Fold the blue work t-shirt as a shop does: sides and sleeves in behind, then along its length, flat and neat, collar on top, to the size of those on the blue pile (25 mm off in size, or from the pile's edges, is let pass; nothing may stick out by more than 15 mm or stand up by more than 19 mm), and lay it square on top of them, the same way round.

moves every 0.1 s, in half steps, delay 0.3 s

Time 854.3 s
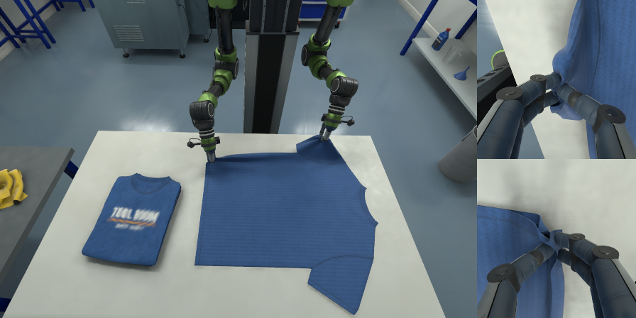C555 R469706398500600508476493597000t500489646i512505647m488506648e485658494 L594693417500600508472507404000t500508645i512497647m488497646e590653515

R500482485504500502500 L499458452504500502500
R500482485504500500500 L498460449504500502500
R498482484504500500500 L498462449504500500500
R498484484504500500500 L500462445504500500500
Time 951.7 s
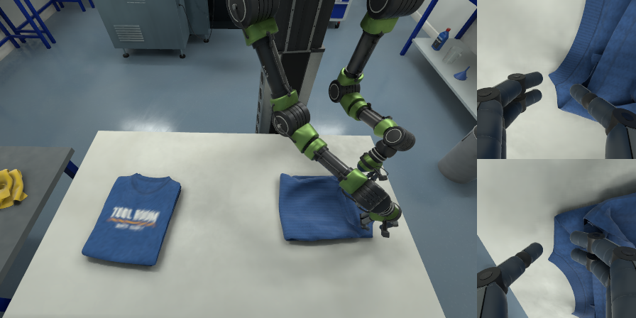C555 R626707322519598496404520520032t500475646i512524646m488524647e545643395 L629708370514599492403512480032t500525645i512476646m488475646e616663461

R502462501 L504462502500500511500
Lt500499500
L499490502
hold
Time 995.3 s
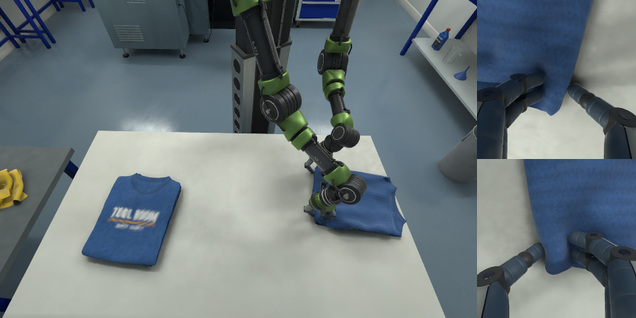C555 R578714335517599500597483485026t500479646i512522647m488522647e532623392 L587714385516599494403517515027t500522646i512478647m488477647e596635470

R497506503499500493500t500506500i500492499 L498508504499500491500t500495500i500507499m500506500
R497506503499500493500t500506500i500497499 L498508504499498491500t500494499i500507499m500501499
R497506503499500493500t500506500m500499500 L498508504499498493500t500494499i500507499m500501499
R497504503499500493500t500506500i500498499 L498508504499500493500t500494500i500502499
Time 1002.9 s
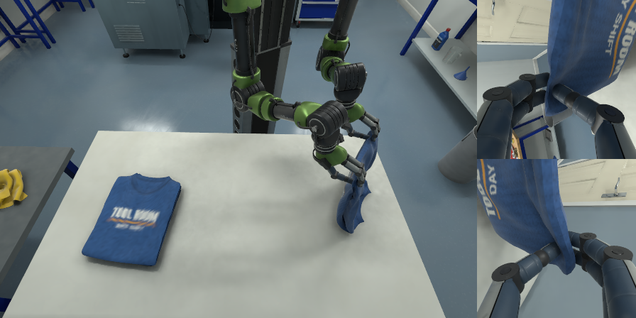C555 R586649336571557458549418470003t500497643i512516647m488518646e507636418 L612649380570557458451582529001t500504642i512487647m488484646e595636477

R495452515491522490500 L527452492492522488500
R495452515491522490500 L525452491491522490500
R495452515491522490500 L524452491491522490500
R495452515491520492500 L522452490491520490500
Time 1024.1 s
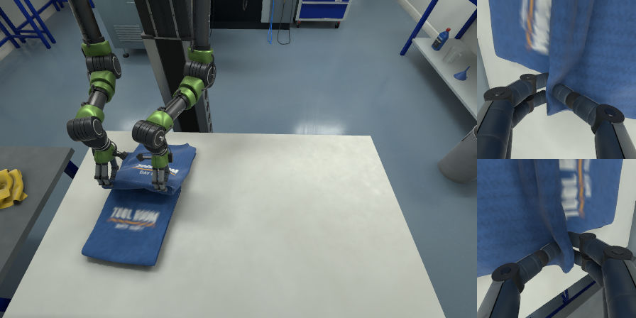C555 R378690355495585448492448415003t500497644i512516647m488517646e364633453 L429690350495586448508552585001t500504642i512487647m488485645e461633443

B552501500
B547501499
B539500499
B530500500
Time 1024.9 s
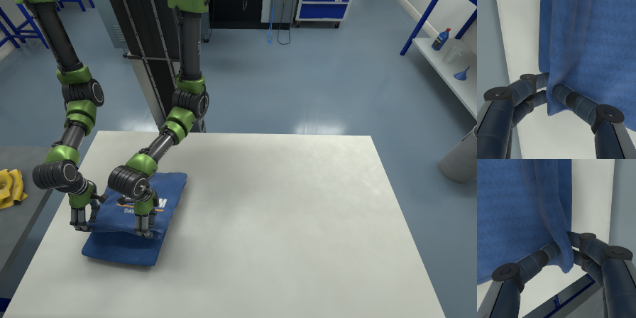C555 R374691315495586449491449415003t500497644i512516647m488517646e360633415 L425691310495586449508551586001t500504642i512487647m488485645e458633405

hold
hold
hold
hold
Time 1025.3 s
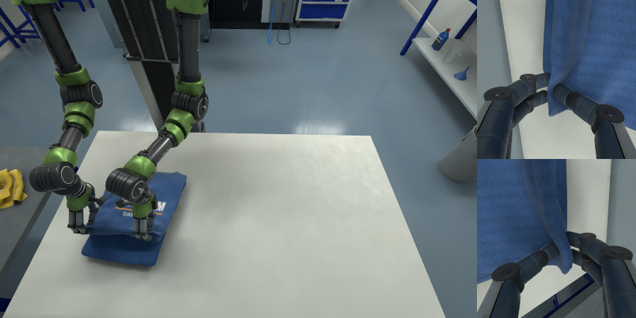C555 R373690315495585448491448415003t500497644i512516647m488517646e360633414 L424690309495586449508552585001t500504642i512487647m488485645e458633403

hold
hold
hold
hold
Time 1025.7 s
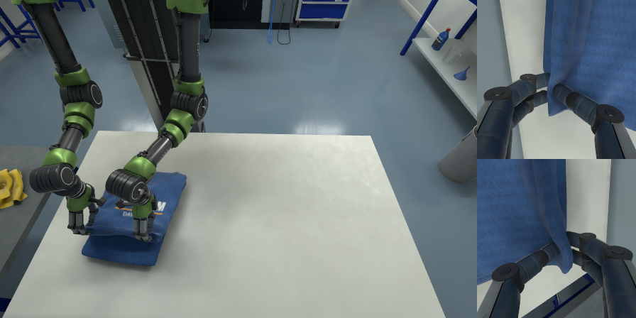C555 R373691313495586449491448415003t500497644i512516647m488517646e360633413 L424691308495586449508551585001t500504642i512487647m488485645e457633403

hold
hold
R500500500 L500500500
R500500500502500501500 L500500500502500501500
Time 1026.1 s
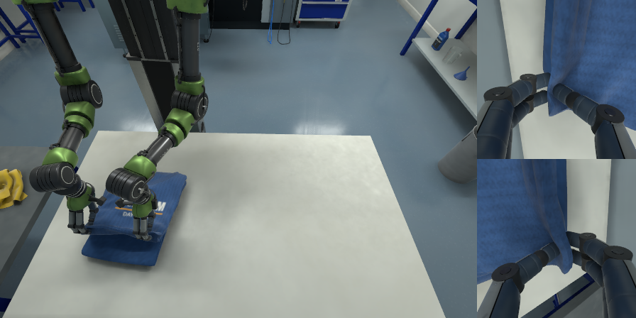C555 R373690314495586448491448415003t500497644i512516647m488517646e360633413 L424690309495586449508551585001t500504642i512487647m488485645e457633403

R501502498504500500500 L499502497504500500500
R501506494 L501506494
R498510488509500499500 L500510489507500499500
R497514486512500498500 L500514485510500498500
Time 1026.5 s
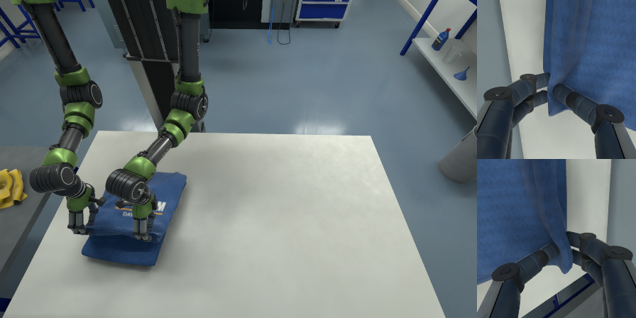C555 R373691314495586449491448415003t500497644i512516647m488517646e360633413 L424691309495586449508551585001t500504642i512487647m488485645e457633403

R497516481513500499500 L497516481513500499500
R498520480514500497500 L498518480516500498500
R499520478516502498500 L499520478516500498500
R499522478516502498500 L499522478516502498500
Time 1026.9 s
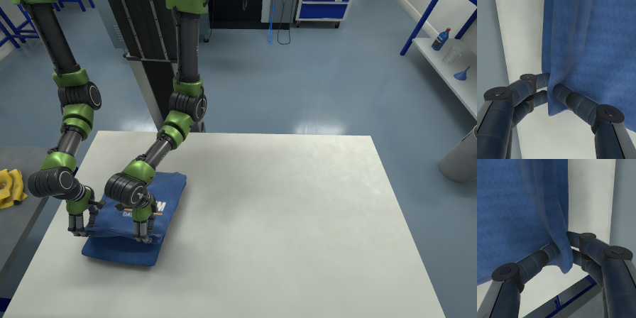C555 R373692312495588452491452413003t500497644i512516647m488517646e361632409 L424692307496588452509548587001t500504642i512487647m488485645e456632399

R498522480518500499500 L499522478516502498500
R498522480516500498500 L499522478515502500500
R498522480516500498500 L498522480516500498500
R498522480516500498500 L498522480516500498500
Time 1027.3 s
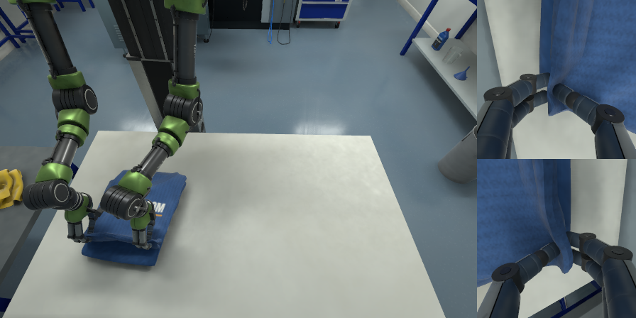C555 R373696309496591459490459409003t500497644i512516647m488517646e361629401 L424696304496591460509541591001t500504642i512487647m488485645e454629391

R498524480516500498500 L498524480516500498500
R497524481516500498500 L498524480518500499500
R498522484516500498500 L499522482516500498500
R499520487514500497500 L499520487515500500500
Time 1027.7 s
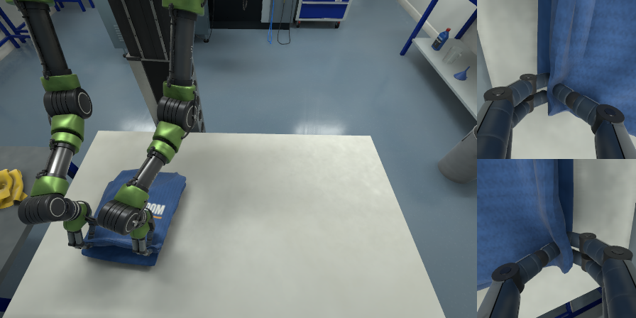C555 R373699306497595468490467406003t500497644i512516647m488517646e362625392 L423699300497595468510532594001t500504642i512487647m488485645e451625382

R499516487512500498500 L500516489512500498500
R499514491510500498500 L499514491509500499500
R499510493507500499500 L501512494507500499500
R500510496504500500500
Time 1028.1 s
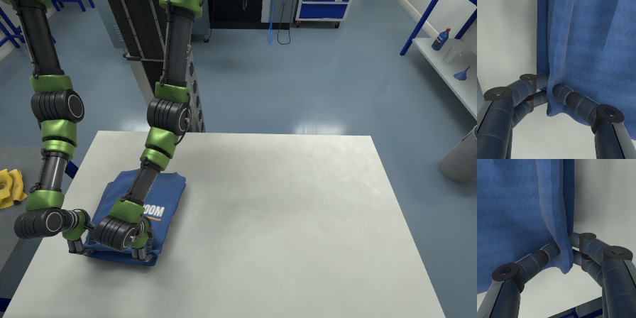C555 R372703303497597476490476403003t500497644i512516647m488517646e363619381 L423703297498597476510524597001t500504642i512487647m488485645e449618372

hold
R499508497502500501500
hold
hold
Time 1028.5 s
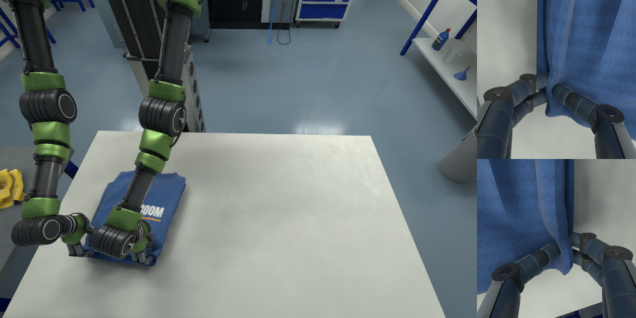C555 R372705302498598480490480402002t500498643i512516647m488518646e363613374 L423704296498598481510519598000t500503641i512487647m488485645e447613365

hold
hold
hold
Lt500490496i500494499m500490501
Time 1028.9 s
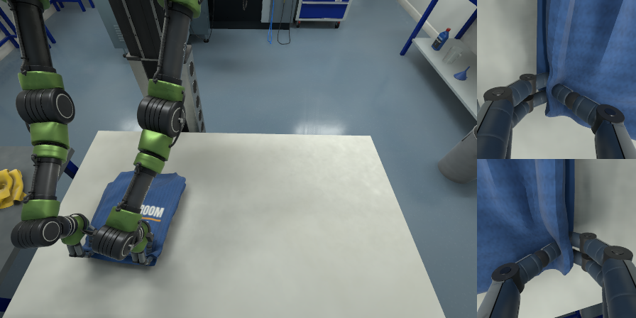C555 R372705302498598482490482402002t500498643i512516647m488518646e363612373 L423704296498598481510519598000t500503641i512487647m488485645e447612365

Li500491501m500487503
L500508500i500490502m500487503
Li500489501m500487501
Li500490500m500489500
Rt500514493 Li500491500m500490500
Li500490499m500490499
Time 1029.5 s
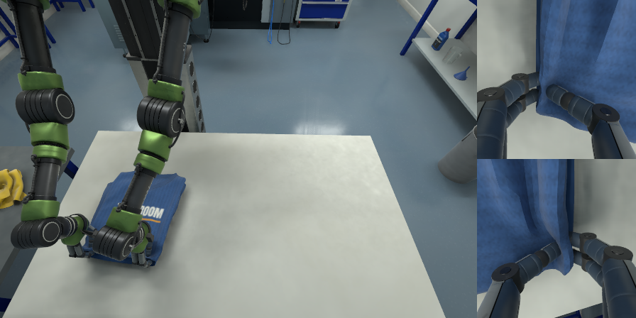C555 R372705301498598482490482402002t500498643i512516647m488518646e363612373 L423705296498598481510519598004t500496639i512477648m488473648e447612364

Li500490499m500490499
Li500490499m500491498
Li500490499m500493499
Li500491499
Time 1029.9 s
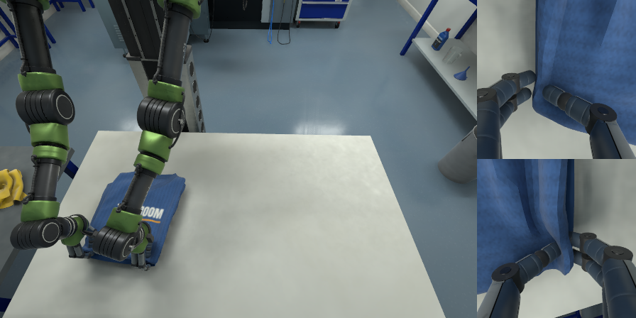C555 R372705301498598482490482402002t500498643i512516647m488518646e363612373 L423706296498598481510519598013t500493637i512466649m488461648e447612365

hold
hold
hold
Rt500513494i500504499m500509500
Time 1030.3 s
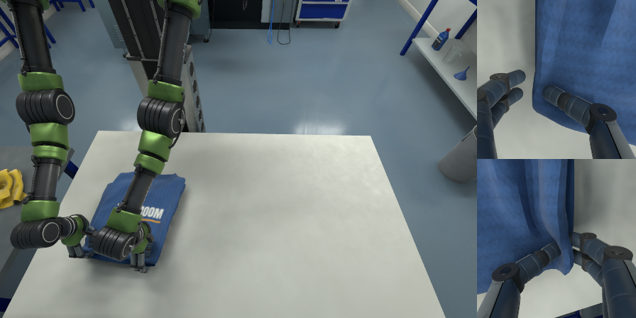C555 R372705301498598482490481402002t500498643i512516647m488518646e363612373 L423706296498598481510519598023t500493637i512455647m488452647e447612365

Ri500510501m500512502
Ri500511501m500513502
Ri500511501m500513501
Ri500510500m500511500
Ri500510499m500510499
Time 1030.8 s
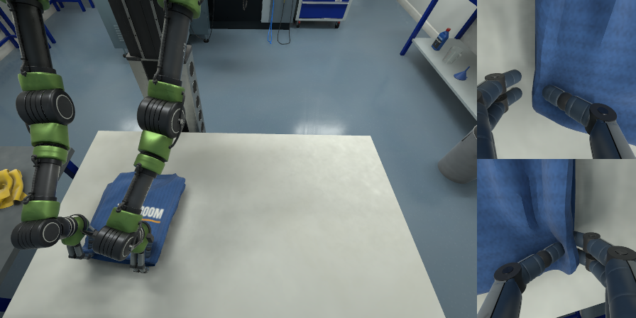C555 R372705301498598482490482402004t500503641i512523648m488526647e363612373 L423706296498598481510519598025t500493637i512451647m488451647e447612365

Ri500510499m500510499
Ri500510499m500509498
Ri500510499m500507499
Ri500508499
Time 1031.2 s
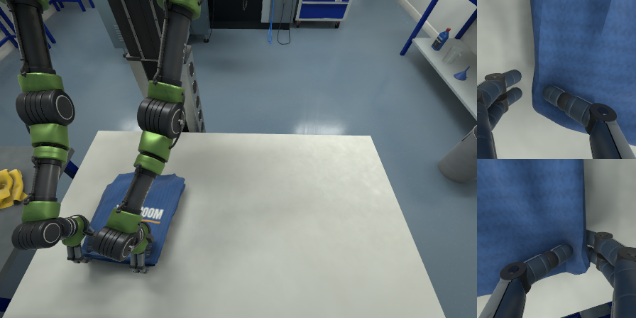C555 R372706301498598481490481402011t500510637i512535648m488540648e363612373 L423706296498598481510519598025t500493637i512451647m488451647e447612365

hold
hold
hold
hold
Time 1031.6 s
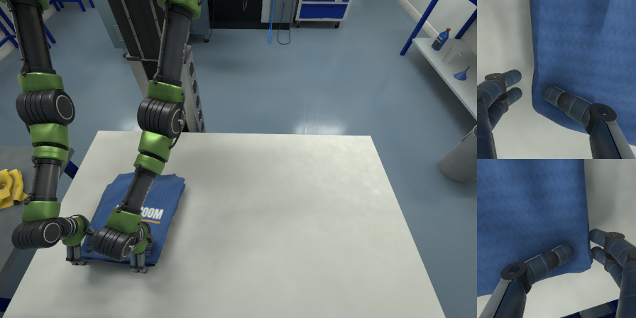C555 R372706301498598481490481402020t500510637i512546647m488548647e363612373 L423706296498598481510519598025t500493637i512451647m488451647e447612365

hold
R500498504
hold
hold
R498498504
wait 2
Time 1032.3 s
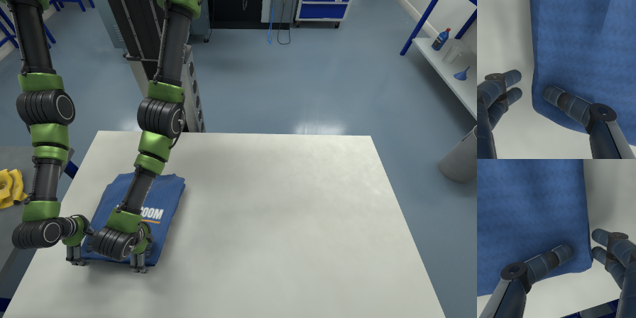C555 R372706301498598481490481402021t500510637i512549647m488549647e363612373 L423706296498598481510519598025t500493637i512451647m488451647e447612365

R500494504497500501500 L501494503497500501500
R500488504496500500500 L501490503496500500500
R500480504491500501500 L501480503491500501500
R500470504487500501500 L500470504487500501500
R499464506482500501500 L501464507483500504500
R499460506478500499500 L503460508480500507500
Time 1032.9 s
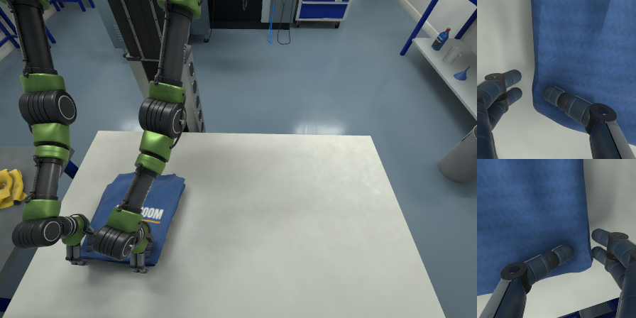C555 R372705301498598480490480403021t500511637i512549647m488549647e363614375 L423705296498598480510520597025t500493637i512451647m488451647e447613366

R498458510476500496500 L505460509477498508500
R496460514474500495500 L508460512476498509500
R493462517475502493500 L510462513478498510500
R492464518476502494500 L511464516478500510500
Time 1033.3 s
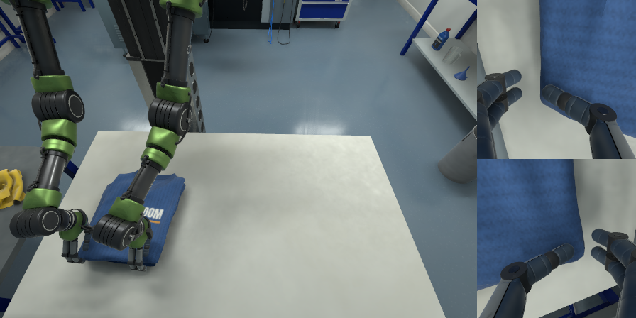C555 R372700301498596471490471405021t500511637i512549647m488549647e362620383 L423700296496596471510529595025t500493637i512451647m488451647e449620374

R491470516480502496500 L512470514481500509500
R493476512486500496500 L510476513486500507500
R497486507492500499500
R498492504
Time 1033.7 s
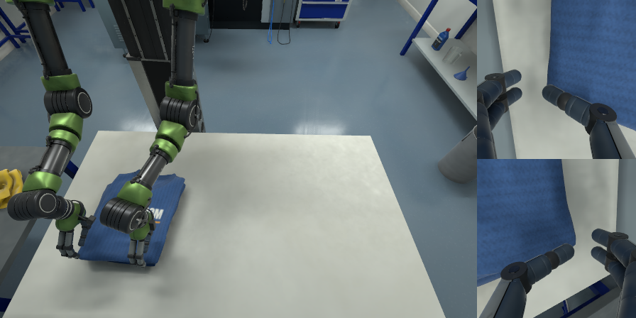C555 R371694303501591459488459410021t500511637i512549647m488549647e360627395 L424694297491591460507541591025t500493637i512451647m488451647e453626385

hold
hold
hold
hold
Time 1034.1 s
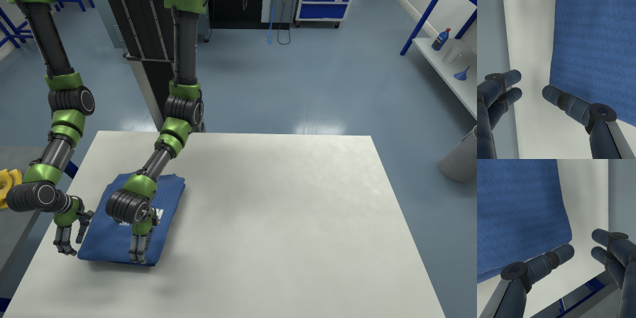C555 R370692304501589455488455412021t500511637i512549647m488549647e360629400 L425692298489589456506545589025t500493637i512451647m488451647e455629390

hold
hold
R498498504498502499500t500470508i500486500m500485500 L501498503499498502500t500532508i500512500m500513500
R496498505499504497500t500449509i500494500m500494500 L503498503499496502500t500547509i500504500m500504500
R492496508497510497500t500443507i500504500m500504500 L508496506498490504500t500553507i500494500m500494500
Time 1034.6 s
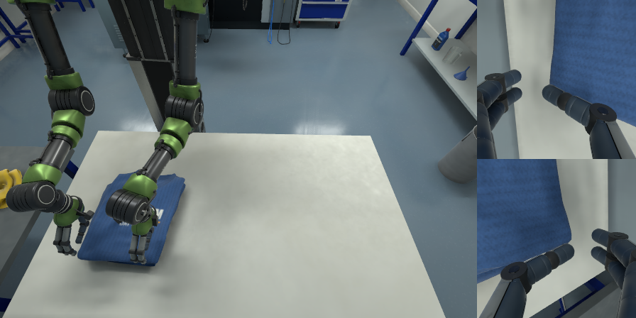C555 R370692304501589455488455412021t500511637i512549647m488549647e360629400 L425692298489589456506545589025t500493637i512451647m488451647e456629390

R490494513498514495500t500456503i500518500m500519500 L513494510498486506500t500544502i500481500m500481500
R486492518497520492500t500463499i500522500m500522500 L518492514498480510500t500536499i500475500m500475500
R481490520496526489500t500470499i500522500m500521500 L521490516497474512500t500526499i500480500m500480500
R476488525493532486500i500514500 L526488520495468515500t500516499i500487499m500487499
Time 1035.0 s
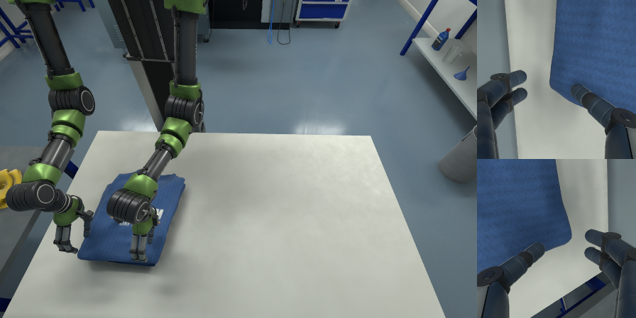C555 R370691304501589454486455412057t500468646i512543647m488543647e359629401 L426692298489589455504545589061t500533647i512455647m488455647e456629391

R472486529494538484500i500511499m500511499 L532486522497462518500t500509499i500493499m500493499
R470484533493542482500 L535482526497458518500
R469482537493544480500 L536482528498456521500
R469482537494544478500 L535482530499456522500
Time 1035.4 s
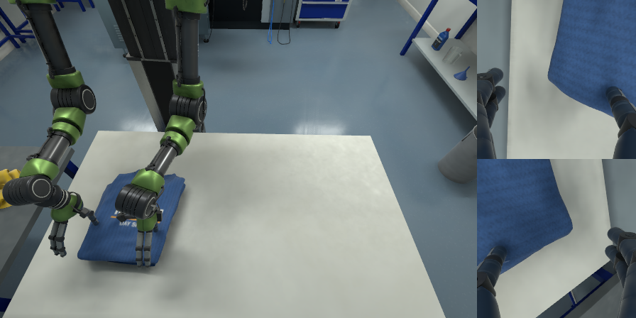C555 R367690307500588452473454416124t500428646i512569647m488568647e358631405 L429690300490588453491546588124t500571646i512430647m488430647e458631395

R469480537494544478500 L535480530499456522500
R471480537496544479500 L535480530499456522500
R472478540497544477500 L534480532501456522500
R473478538497544477500 L533478534500456524500
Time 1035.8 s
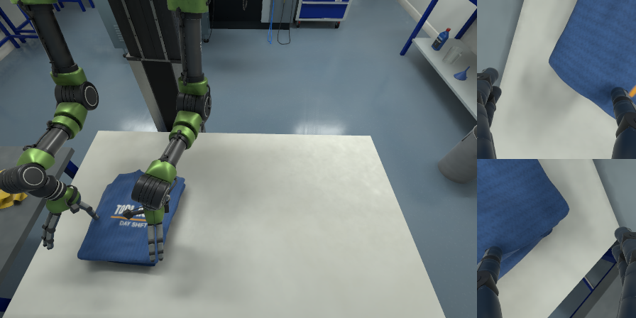C555 R362688312497586450450455426126t500425646i512574646m488574646e356634414 L434688304492586450466545583126t500575645i512426646m488426646e462634403

R472476540497544477500 L532476536502456525500
R474476541498544475500 L532476536502456525500
R475476542498544475500 L530476537502456525500
R478474541498542475500 L530476537502458525500
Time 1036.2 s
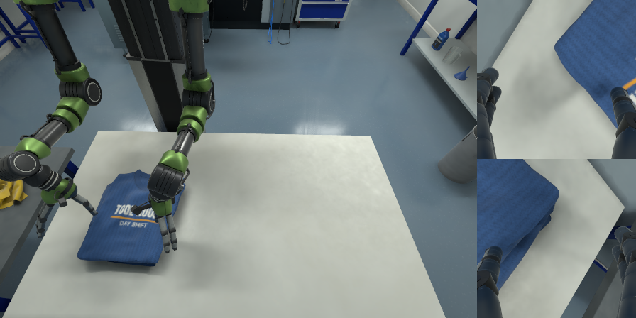C555 R358685317495586449429461442126t500425646i512574646m488574646e355635422 L439685309494585448443539572126t500575645i512426646m488426646e464635411

R480474541498542473500 L528474536504458526500
R479474543498540473500 L527472538504458526500
R480472541498540473500 L525472537506458527500
R482472542499540471500 L525470539506460527500
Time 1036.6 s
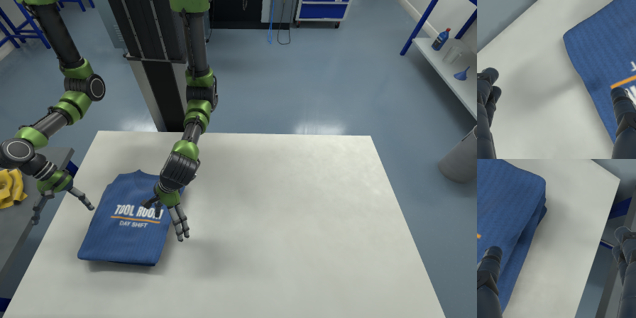C555 R354681323495586449413471461126t500425646i512574646m488574646e355636430 L444681314495585448423529556126t500575645i512426646m488426646e466636419

R482470542499540471500 L525470539505460528500
R484468543499540471500 L525470539505462528500
R485468544500538470500 L523468538504462530500
R486468542500538470500 L520468539506462531500
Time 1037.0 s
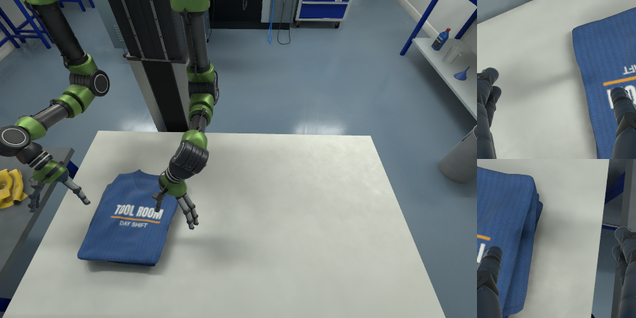C555 R351677330496586450403485481126t500425646i512574646m488574646e357636438 L448677320494586449409516538126t500575645i512426646m488426646e466636427

R486466542500536470500 L520466539506462531500
R489466541500534470500 L518464538506464531500
R491466542500532470500 L516464538506466531500
R492468538499530471500 L513468536507470529500
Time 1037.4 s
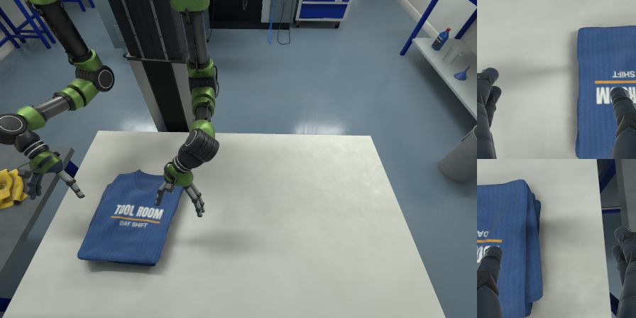C555 R348672336500587450400501502126t500425646i512574646m488574646e359636445 L452672326491586450402500518126t500575646i512426646m488426646e465636435

R494470534498526473500 L513470532506474527500
R494474528499522478500 L510474526506478522500
R497478523500518480500 L508480523504484517500
R497484516499512487500 L505484518503488512500
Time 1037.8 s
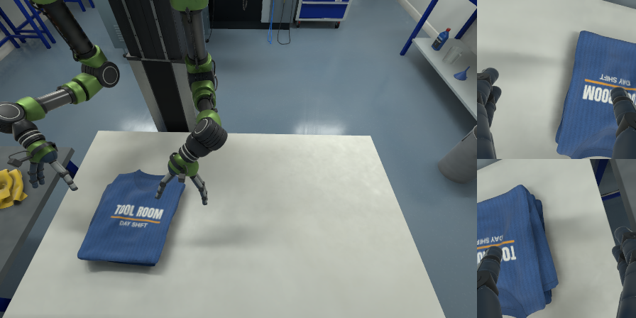C555 R347667342505587450403517520126t500425646i512574646m488574646e363635451 L454667331485586451401483500126t500575646i512426646m488426646e462634442

R498490510499508491500 L503490512501492509500
R499494506
hold
hold
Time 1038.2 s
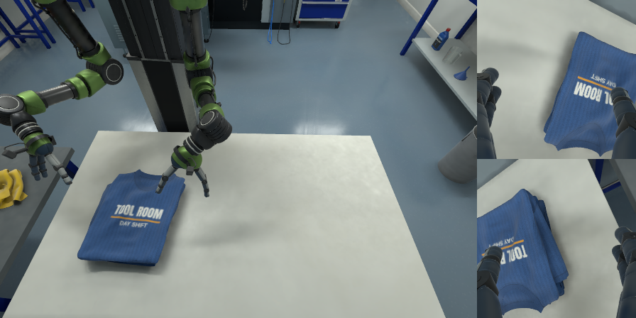C555 R346663346509586449409528530126t500425646i512574646m488574646e366634454 L455664335481586452404473489126t500575646i512426646m488426646e460634446

hold
R499500502501502498500t500504499i500495500m500495500 L497500501t500496500i500505500m500505500
R499502502t500512499i500488500m500488500 L494502504502502501500t500488500i500513500m500513500
R499506502506504496500t500505502i500496502m500496502 L486506507504502500500t500488500
R500510500509508495500t500501500i500499500m500498500 L478508510507504499500t500489500i500511500m500511500
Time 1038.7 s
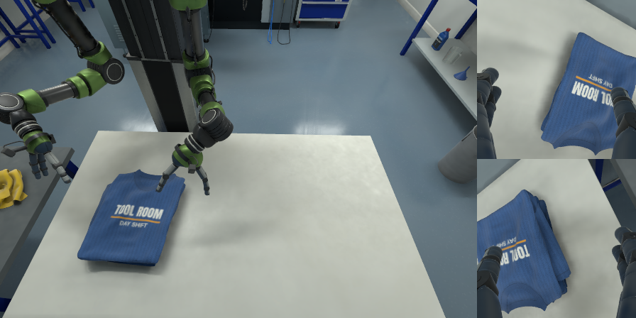C555 R346663346510585449410529531126t500425646i512574646m488574646e367634454 L456663336480585452405471487126t500575646i512426646m488426646e459633447

R498516499512510492500t500502500i500499500m500499500 L468514513510504498500t500489500i500512500m500512500
R498520499516514489500t500511501i500491501m500491501 L459518515514506497500t500489500i500512500m500512500
R498524499519518486500t500500499i500500499m500499499 L448522519516508498500t500489500i500512500m500512500
R498528499522520484500t500502499i500497499m500498499 L440524522519508497500t500490500i500512500m500512500
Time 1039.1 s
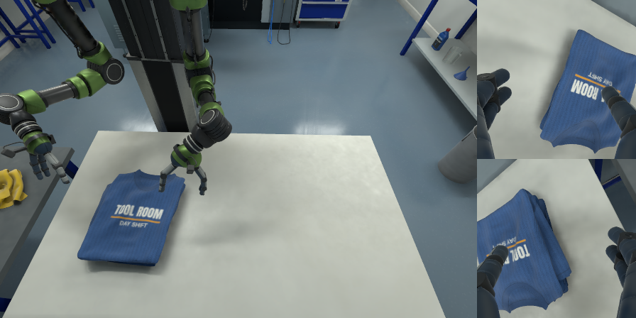C555 R346664347510586450411530534120t500431647i512568648m488568648e367634454 L454664336480586453405471487106t500562646i512439647m488439647e460633447

R498530499523522482500t500503500i500498500m500498500 L434528526519508495500t500489500i500512500m500512500
R498532499526524481500t500514502i500490502m500490502 L431530529519508495500t500489500i500512500m500512500
R498532499526524481500t500502500i500499500m500498500 L430530531520510493500t500489500i500512500m500512500
R498532499526526481500t500496499m500502499 L430530531518510493500t500489500i500512500m500512500
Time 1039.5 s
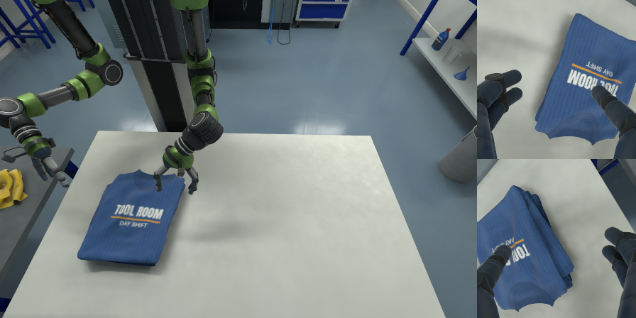C555 R346667346512590458416532544111t500436646i512564647m488563647e365634452 L447667339480590461404473488079t500550646i512453647m488453647e463633447

R498532499525526482500i500504498 L428530530518510493500t500488500i500506500m500505500
R498532499525526482500m500503499 L428530530517508492500t500494500i500505500m500505500
R499532497525524482500 L427530532517508492500t500494500i500504500m500504500
R500532500523524482500 L427528532515508491500t500495498i500505499m500506499
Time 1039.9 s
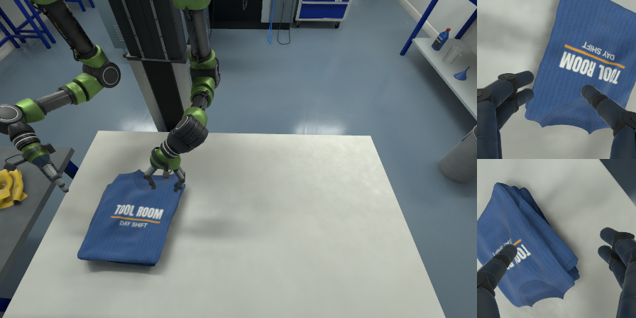C555 R345673346517593469426533559101t500441647i512560648m488559648e364635449 L436672343481594472403478490052t500537646i512467647m488467647e467634446

R498532499523526482500 L427528532515508491500t500498500i500502500m500502500
R500530500523526482500 L427528534515508491500
R500530500523526482500 L427528534513508490500
R501530498523526482500 L428528536513508490500
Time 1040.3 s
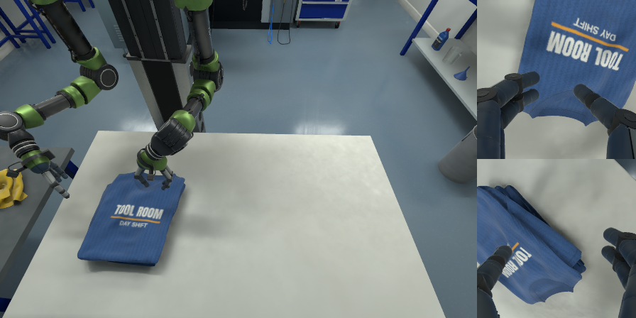C555 R345678346523595479438531572108t500437646i512562646m488562647e362635447 L425677348485597481402483493038t500528646i512473647m488473647e470634443

R499530497523526482500 L428528534511508490500
R499530497523526482500 L428528536510508491500
R500530500523526482500 L428528536508508491500
R500530500523526482500 L427526538508508491500
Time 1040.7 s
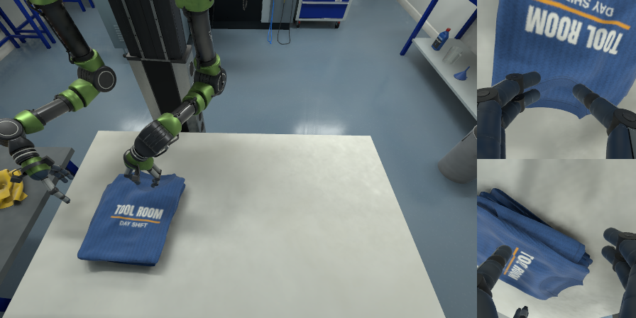C555 R345683346530595487452527584108t500437646i512562646m488562647e361636444 L414682353490599489401490496038t500528646i512473647m488473647e472635438

R500530500521526483500 L429526539507508490500
R498530499521526483500 L429526539507508490500
R501530498521526483500 L429528539505508489500
R499530497521528483500 L429528539505508489500
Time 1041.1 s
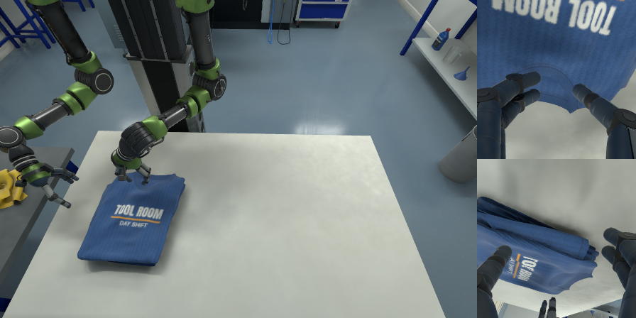C555 R345688345538592494467519592108t500437646i512562646m488562647e359636441 L403686358495600494400495500038t500528646i512473647m488473647e472636432

R501530498521526483500 L428526541504508491500
R500530500520526485500 L431524540504508491500
R500526500517524486500 L438522538503506493500
R501522498516522487500 L444520535501506494500
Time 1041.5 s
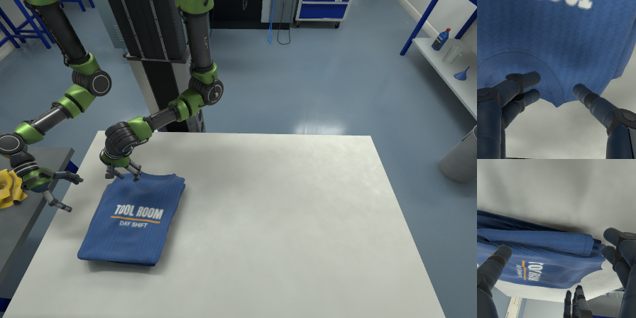C555 R345692345546589499482511598108t500437646i512562646m488562647e358636438 L392691364502600498400502504038t500528646i512473647m488473647e468636427

R501518498514518488500 L455518529500504496500
R501514498510514491500 L464514524500504496500
R502510501507510494500 L475510518
R502506501 L484504513
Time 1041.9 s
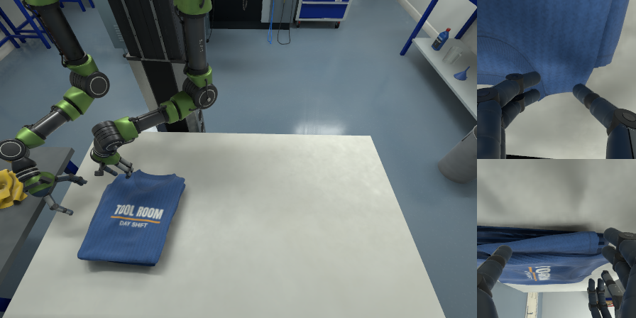C555 R345697345554584501496502600108t500437646i512562646m488562647e356636436 L381694370507600499401507508038t500528646i512473647m488473647e463636422

R502504501503504499500 L492502508
hold
hold
hold
